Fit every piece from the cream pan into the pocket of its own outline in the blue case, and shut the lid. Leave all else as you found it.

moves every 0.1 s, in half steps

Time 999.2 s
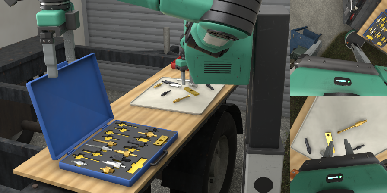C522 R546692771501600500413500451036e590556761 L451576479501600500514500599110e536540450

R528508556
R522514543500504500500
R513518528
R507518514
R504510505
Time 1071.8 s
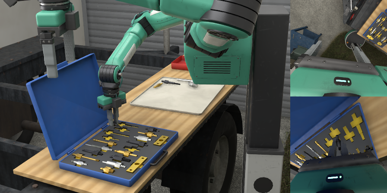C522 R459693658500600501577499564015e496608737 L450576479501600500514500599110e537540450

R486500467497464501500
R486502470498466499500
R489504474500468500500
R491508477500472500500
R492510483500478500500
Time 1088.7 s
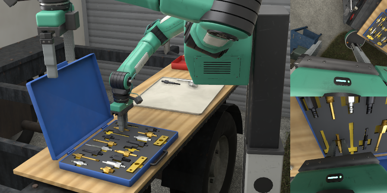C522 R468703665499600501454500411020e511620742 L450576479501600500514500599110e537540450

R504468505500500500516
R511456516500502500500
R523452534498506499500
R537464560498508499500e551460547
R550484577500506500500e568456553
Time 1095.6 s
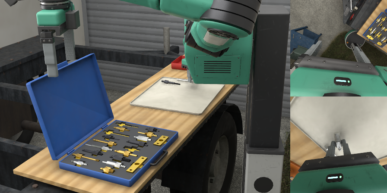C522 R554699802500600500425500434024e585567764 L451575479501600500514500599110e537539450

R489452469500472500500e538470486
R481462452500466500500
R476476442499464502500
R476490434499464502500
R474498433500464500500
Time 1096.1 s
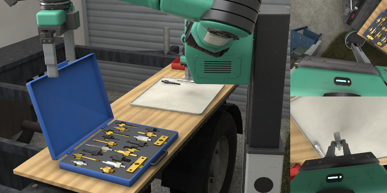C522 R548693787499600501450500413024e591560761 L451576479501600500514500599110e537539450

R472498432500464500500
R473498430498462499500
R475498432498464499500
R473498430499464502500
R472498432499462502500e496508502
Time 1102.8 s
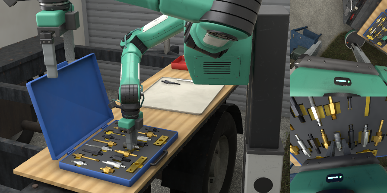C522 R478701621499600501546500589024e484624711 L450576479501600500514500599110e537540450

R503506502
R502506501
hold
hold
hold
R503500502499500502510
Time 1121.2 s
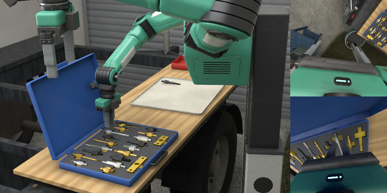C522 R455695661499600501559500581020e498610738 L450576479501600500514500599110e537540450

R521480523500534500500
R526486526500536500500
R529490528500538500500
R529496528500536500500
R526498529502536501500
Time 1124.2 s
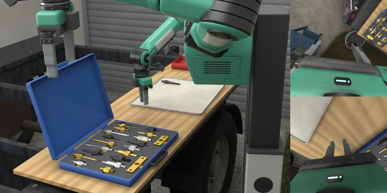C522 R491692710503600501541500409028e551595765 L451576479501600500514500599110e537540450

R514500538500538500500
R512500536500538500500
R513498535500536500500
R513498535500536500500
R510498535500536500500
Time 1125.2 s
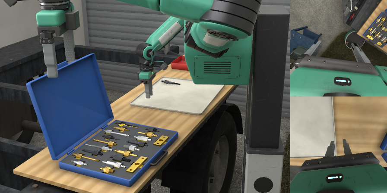C522 R497692731504600498468500405028e563585767 L451576479501600500514500599110e537540450

R512498536502536501500
R512498534502536501500
R512498534500536500500
R512500536500536500500
R512500536500538500500
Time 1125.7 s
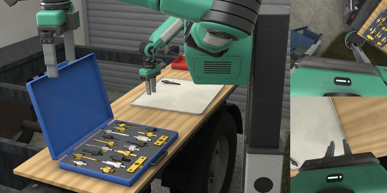C522 R499692739503600498440500420028e568581767 L451576479501600500514500599110e537540450

R512498536500538500500
R512498536501536498500
R513500535501536498500
R512500536500536500500
R510498535500536500500
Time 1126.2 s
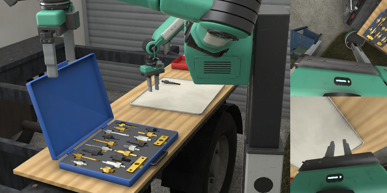C522 R502692751503600496414500449028e571577767 L451576479501600500514500599110e537540450

R510498535500536500500
R512500534500536500500
R512500536500538500500
R512498534500534500500
R509498520500520500500
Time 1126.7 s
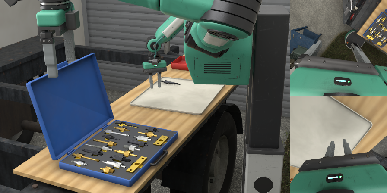C522 R505692761501600495402500481028e573575767 L451576479501600500514500599110e537540450

hold
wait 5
R501498498
hold
hold
hold
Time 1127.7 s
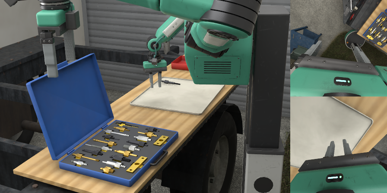C522 R505692761501600495401500484028e573574767 L451576479501600500514500599110e537540450

R507500514500516500500
R511500531500532500500
R512498536500538500500
R512498536502538501500
R510498535502536501500
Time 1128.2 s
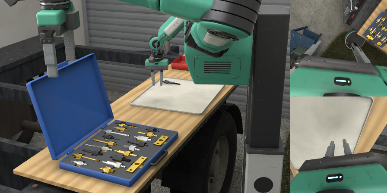C522 R508692769499600496401500514028e574573766 L451575479501600500514500599110e537540450

R512498534500536500500
R512498534500536500500
R512500536500536500500
R512500536500536500500
R512498536500536500500
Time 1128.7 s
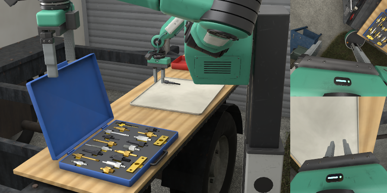C522 R510692778498600495410500544028e575572766 L451576479501600500514500599110e537540450

R510498535500536500500
R510498535500538500500
R512498534500536500500
R512498536502536501500
R512498536502536501500
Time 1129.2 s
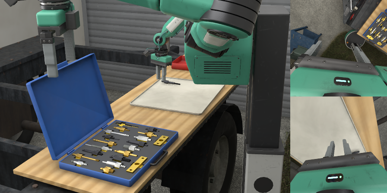C522 R512692789496600496431500573028e575571766 L451575479501600500514500599110e537540450

R512498536500536500500
R512498534501536498500
R512498534501536498500
R510498535500536500500
R512500536500536500500
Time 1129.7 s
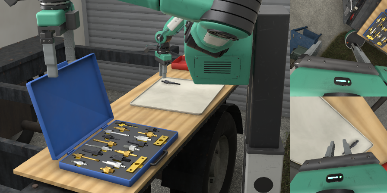C522 R515692800496600498464500593028e575572766 L451575479501600500514500599110e537540450

R513500535500536500500
R512498534502536501500
R510498535502536501500
R510500535500536500500
R512500536500536500500
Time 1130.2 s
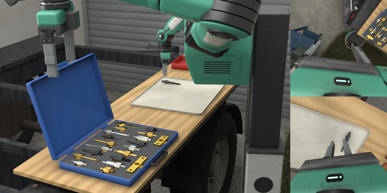C522 R518692809495600499495501600028e574574767 L451575479501600500514500599110e537540450

R512502534502536501500
R511506531502534501500
R509510523500528500500
R506512516500522500500
R505512510501518498500
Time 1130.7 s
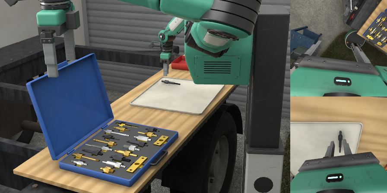C522 R520695817495600501526500597028e571577767 L451575479501600500514500599110e537540450

R504510505501514498500
R503506502502510501500
R502502501
R503498499500502500500
R501498498
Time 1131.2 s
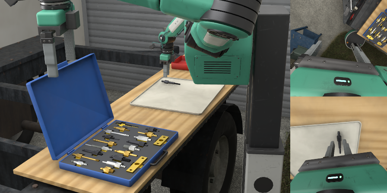C522 R521697818495600502532500595028e570579767 L451575479501600500514500599110e537540450

hold
hold
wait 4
R503506499500504500500
R503516502500510500500
R503522502500512500500
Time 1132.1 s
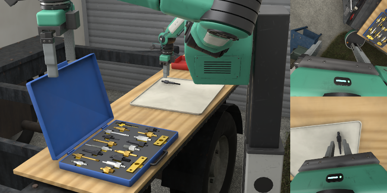C522 R520699818495600502535500594028e569581767 L451575479501600500514500599110e537540450

R503524499500512500500
R503526499500508500500
R503524499
R501518498
R501512498
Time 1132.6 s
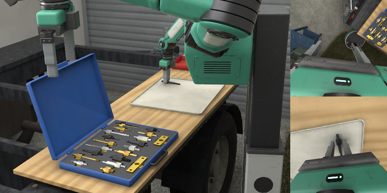C522 R521706818495600502541500591028e567586767 L451575479501600500514500599110e537540450

hold
R501500498
R501498498502500501472
hold
R503498499500500500500
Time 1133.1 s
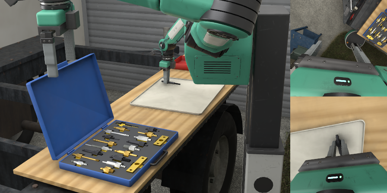C522 R521706818495600502541500591018e567586767 L451575479501600500514500599110e537540450

hold
hold
hold
R501482498
R501468498500498500500
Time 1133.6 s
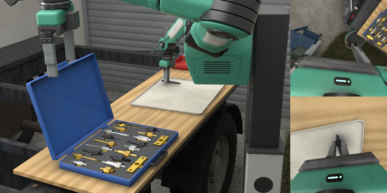C522 R521704818495600502541500591017e567585767 L451575479501600500514500599110e537540450

R501464498500492500500
R500468496500482500500
R500470493500474500500
R499470487500468500500
R496472481497464501500
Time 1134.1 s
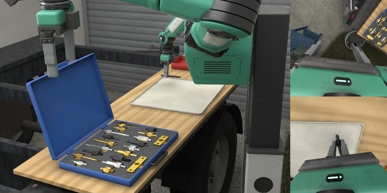C522 R520696816495600501519500598017e570579767 L451575479501600500514500599110e537540450

R495476478497464501500
R493482474500464500500
R492486471500464500500
R492492468500464500500
R493496467500464500500
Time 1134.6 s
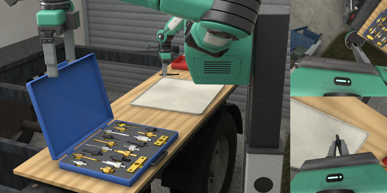C522 R518693809495600499487500599017e573575767 L451575479501600500514500599110e537540450

R493498467500464500500
R492498468500464500500
R492498468500464500500
R492496468500464500500
R492496468500464500500
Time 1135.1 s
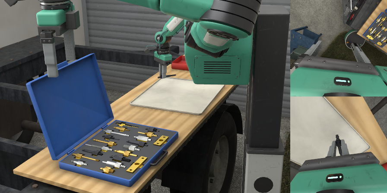C522 R515693800496600498450500587017e574573766 L451575479501600500514500599110e537540450

R492498468500464500500
R492498468500464500500
R493498467500464500500
R493498467500462500500
R492498468500464500500
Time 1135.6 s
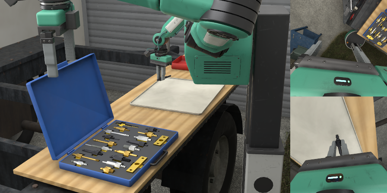C522 R512693791497600497423500564017e574572766 L451575479501600500514500599110e537540450

R492498468499464502500
R492498468499464502500
R492498468500462500500
R492498468500464500500
R492498468500464500500
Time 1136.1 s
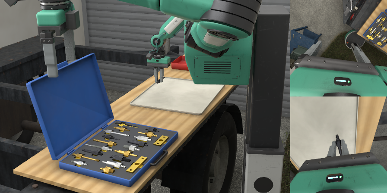C522 R509693783498600496406500533017e574573766 L451575479501600500514500599110e537540450

R492498468500464500500
R493498470500464500500
R493496470500464500500
R492496468500462500500
R492498468500462500500
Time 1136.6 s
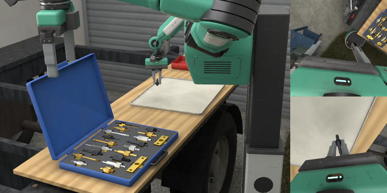C522 R507693774500600496400500498017e573573767 L451575479501600500514500599110e537540450

R492498468500464500500
R492498468500464500500
R492498468500464500500
R492498468499464502500
R492498468499462502500
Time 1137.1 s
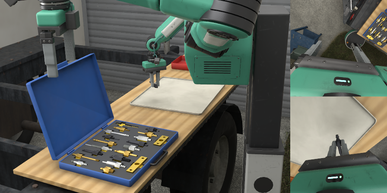C522 R504693766501600496407500463017e572575767 L451576479501600500514500599110e537540450

R492498468502462501500
R491498470502464501500
R491498470500464500500
R493498470500464500500
R493498470499464502500
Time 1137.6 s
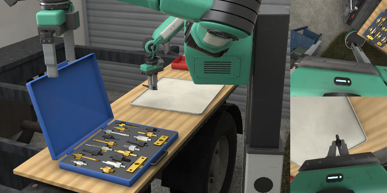C522 R501693758502600498426500433017e571577767 L451576479501600500514500599110e537540450

R491498470499464502500
R492498468500464500500
R492498468500464500500
R491498470500464500500
R491498470499464502500
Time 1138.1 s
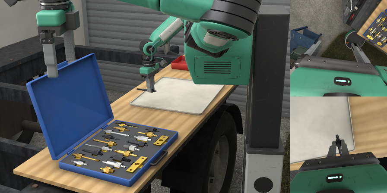C522 R498693749503600498453500412017e569581767 L451576479501600500514500599110e537540450

R493498470499464502500
R493498470500462500500
R492498468500462500500
R492498468499464502500
R491498470501464503500
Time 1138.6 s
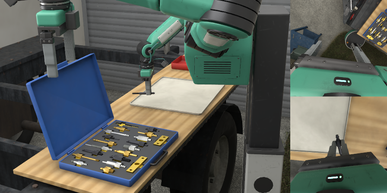C522 R496693741502600499487500401017e566584767 L451576479501600500514500599110e537540450

R492498471502464501500e486510500
R493498470500464500500
R491498470499464502500
R492498468499464502500
R492498468500462500500
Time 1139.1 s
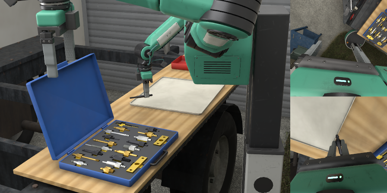C522 R493693732502600500523500403017e563587767 L451576479501600500514500599110e537540450

R491498470500464500500
R491498470500464500500
R492498471500466500500
R496498481499478502500
hold
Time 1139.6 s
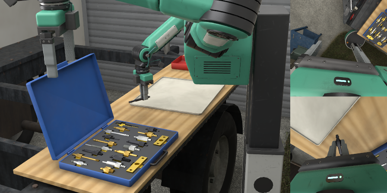C522 R491693726501600501549500413017e559591766 L450576479501600500514500599110e537540450

hold
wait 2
R502498501
R501498503
hold
hold
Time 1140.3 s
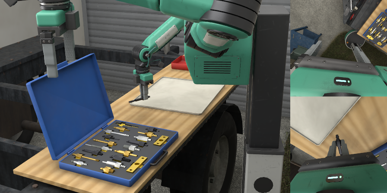C522 R491693726501600501548500412017e560591766 L451576479501600500514500599110e537540450

hold
R499498487500484500500
R493498474500468500500
R492500468500464500500
R492498468500464500500
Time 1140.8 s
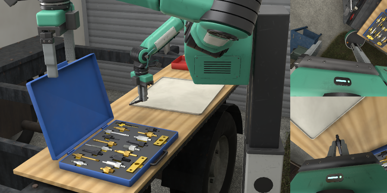C522 R489693722501600501564500423017e557594765 L451576479501600500514500599110e537540450

R492498468499462502500
R492498468499462502500
R492498471500464500500
R491498470500464500500e474512495
R492500468500464500500
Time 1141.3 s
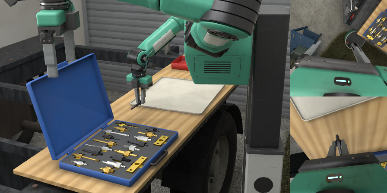C522 R486693712501600502588500453017e552598764 L451575479501600500514500599110e537540450

R489498469497464501500
R489498469497462501500
R491498473500464500500
R491498473500464500500
R488498471499464502500
